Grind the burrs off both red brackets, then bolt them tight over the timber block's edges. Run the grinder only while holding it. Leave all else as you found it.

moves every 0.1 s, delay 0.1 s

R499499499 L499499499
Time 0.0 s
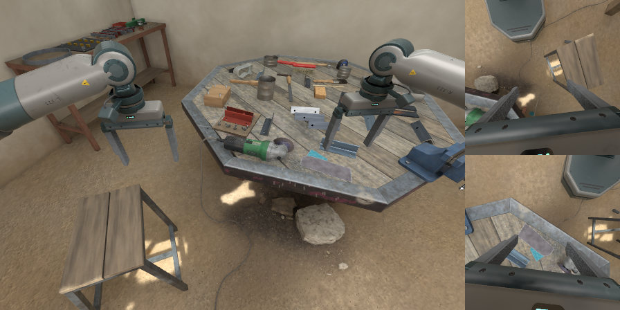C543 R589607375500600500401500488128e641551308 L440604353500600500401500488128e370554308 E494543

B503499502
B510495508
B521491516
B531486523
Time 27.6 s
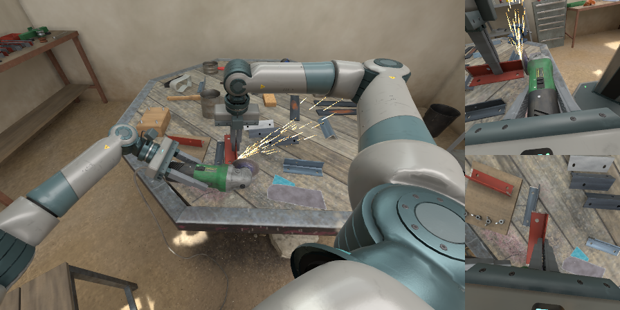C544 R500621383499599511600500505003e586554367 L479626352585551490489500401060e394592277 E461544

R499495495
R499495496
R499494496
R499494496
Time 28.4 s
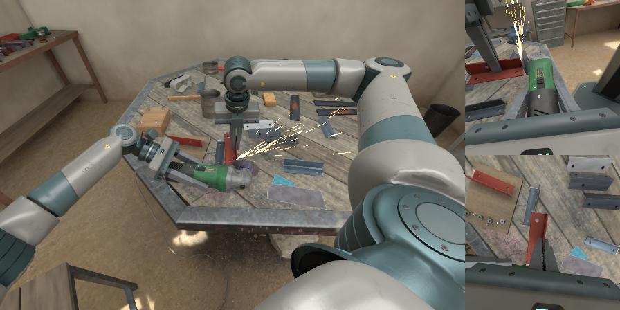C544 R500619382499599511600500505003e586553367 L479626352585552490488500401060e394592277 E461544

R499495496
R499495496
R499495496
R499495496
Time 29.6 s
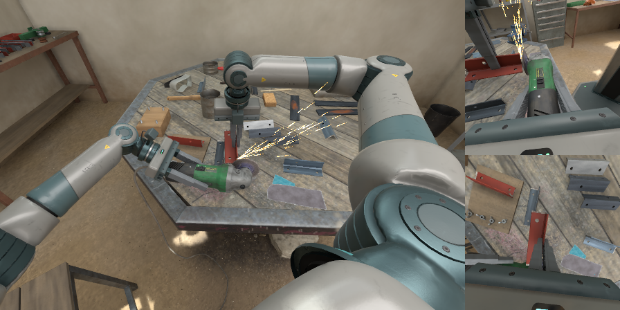C544 R500616382499599512600500505003e586553367 L480626352585552490489500401060e394592277 E461544

R499495495
hold
R500495496
R500495496
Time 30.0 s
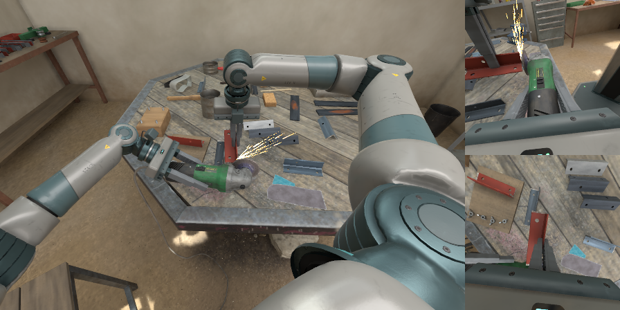C544 R500615382499599512600500505003e586552368 L480626352585552490488500401060e395592277 E461544

R500495496
R500495496
R500495496
R501495496
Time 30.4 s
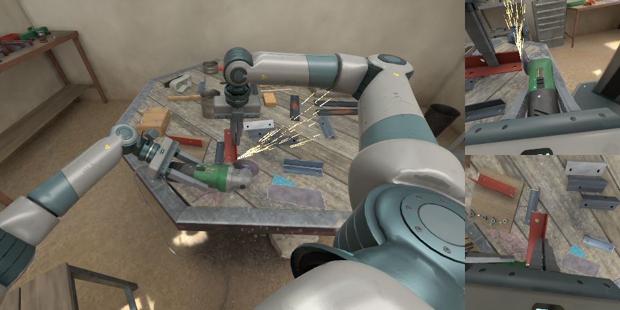C544 R500614382499599512600500505003e586552367 L480626352585552490489499401060e395592277 E461544

R502495496
R502495496
R502496496
hold
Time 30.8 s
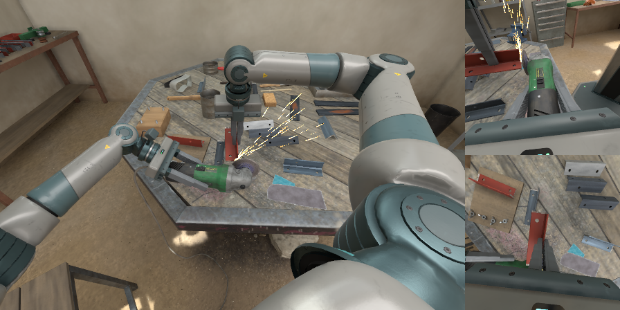C544 R501613382499599512600500505003e586552367 L480626352585552490489500401060e394592277 E461544

R501497496
hold
hold
hold
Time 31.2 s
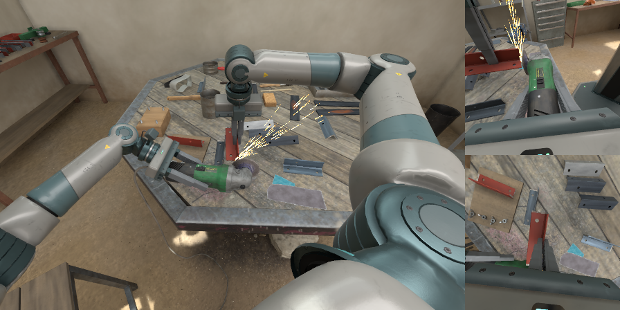C544 R501613382499599512600500505003e586552367 L480626352585552490488500401060e394592277 E461544

hold
hold
hold
R500498496
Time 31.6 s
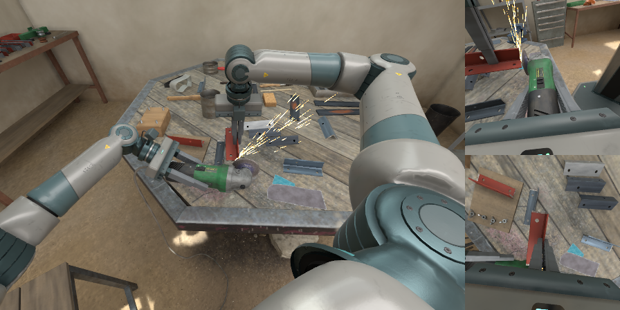C544 R501613382499599512600500505003e586552367 L480626352585552490488500401060e395592277 E461544

R501498496
R502498496
R502498496
R502498496
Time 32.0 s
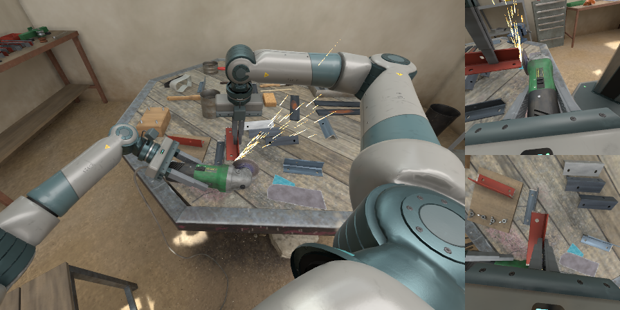C544 R502613382499599512600500505003e587552367 L480626352585552490488500401060e395592277 E461544

R502498496
R503499496
R503499496
R503499496
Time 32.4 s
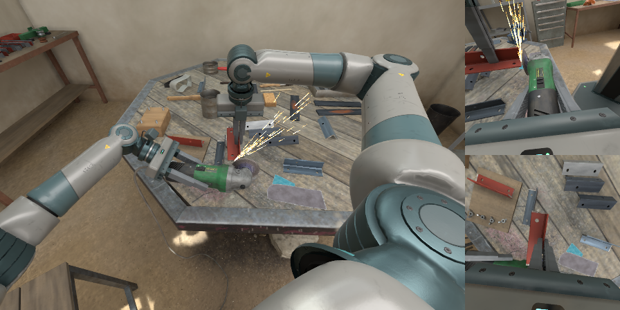C544 R503613382499599512600501504003e588552366 L480626352585552490489499401060e395591278 E461544

R503498496
R503498496
hold
R503498496
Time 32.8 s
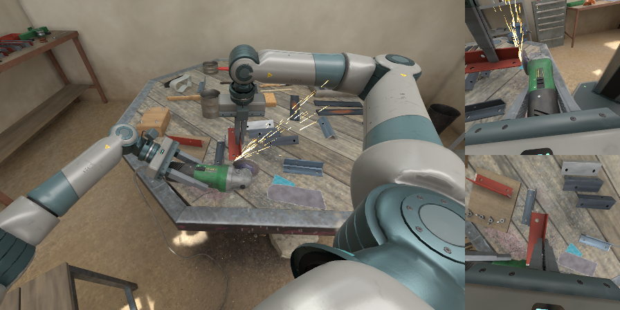C544 R504613382499599512600500505003e589552366 L480626352585552490488500401060e394592278 E461544

hold
R503498496
R503498496
R503499496
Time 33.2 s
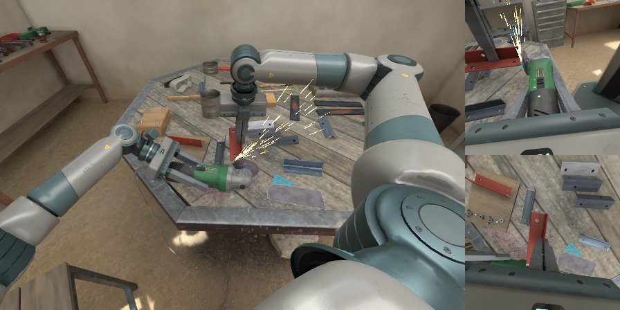C544 R505613382499599512600500505003e590552365 L480626352585552490488500401060e394592277 E461544

R503499496
R503499496
R503498496
R503499496 L500492502501497496500
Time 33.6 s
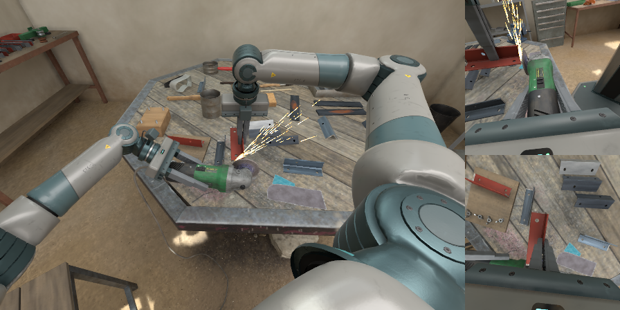C544 R506613382499599511600501504003e591552365 L480626352585552490489499401060e395591278 E461544

R503499496
R504499497
R503499496
R503498496
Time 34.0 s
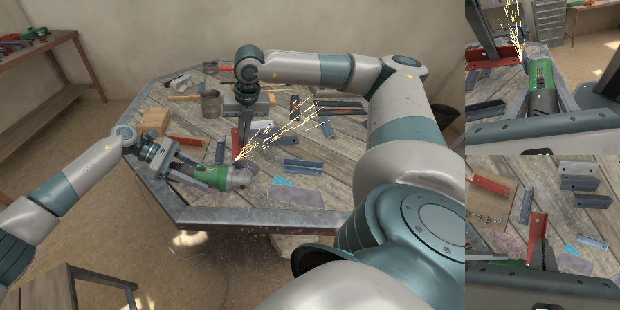C544 R507613382499599512600501504003e592552364 L480626352585551490489500401060e395592277 E461544

R503498496 L500492501
R503498496
R503499496
R503499496
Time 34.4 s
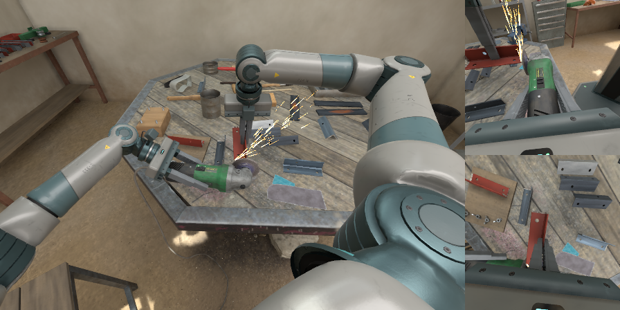C544 R508613382499599512600501504003e593552364 L480626352585551490489500401060e394592277 E461544

hold
R502498496
hold
R501498496
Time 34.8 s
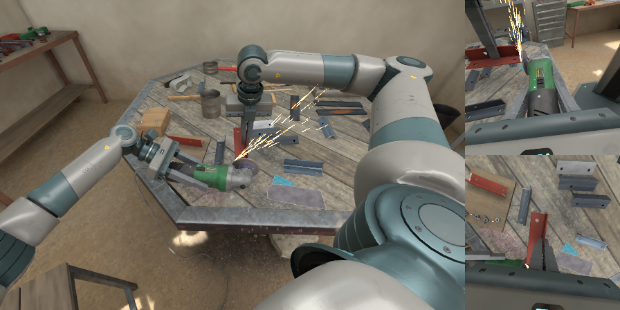C544 R509613382499599512600500504003e593552364 L480626352585551490489500401060e394592277 E461544

hold
hold
R500498496
R500498497
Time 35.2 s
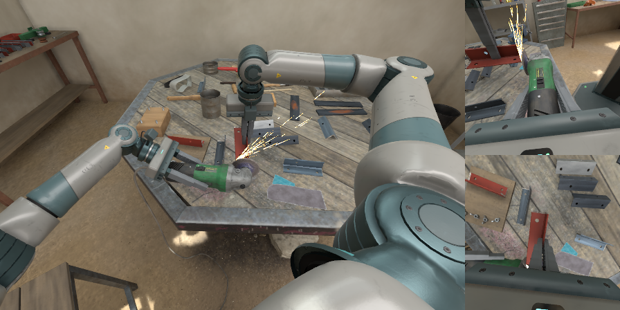C544 R509613382499599512600500504003e594552363 L480626352585551490489500401060e394592277 E461544

R500498499
R499497504
R499496512
R499495521e493497503
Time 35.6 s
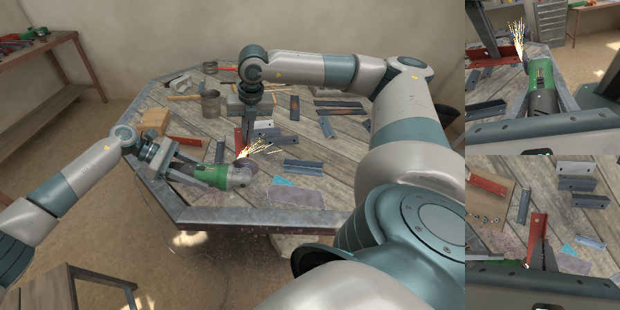C544 R509613384499599511600500505003e594552364 L480625353586551492491500400060e394592277 E461544

R499494527e492496504
R499494527
R499494519
R500496509
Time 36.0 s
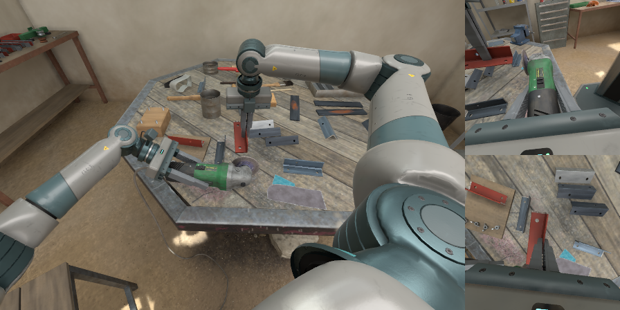C544 R509612392499599511600500505003e592551364 L480626353586551492491500400060e394592277 E461544

hold
hold
hold
hold
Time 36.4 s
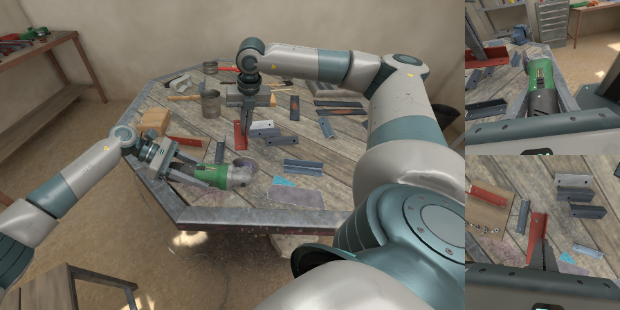C544 R509612394499599511600500505003e592551365 L480625353586551492491500400060e394592277 E461544

hold
hold
hold
hold
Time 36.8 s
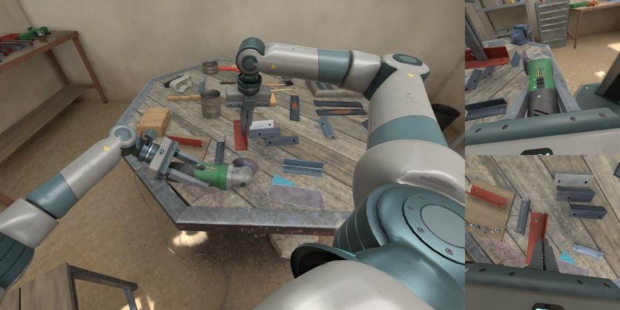C544 R509612394499599511600500505003e592551365 L480626353586551492491500400060e394592277 E461544

hold
hold
hold
hold
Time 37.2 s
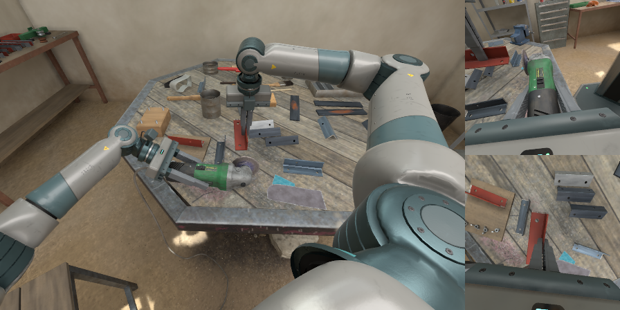C544 R509612394499599511600500505003e592551365 L480626353586551492491500400060e394592277 E461544

hold
hold
hold
hold
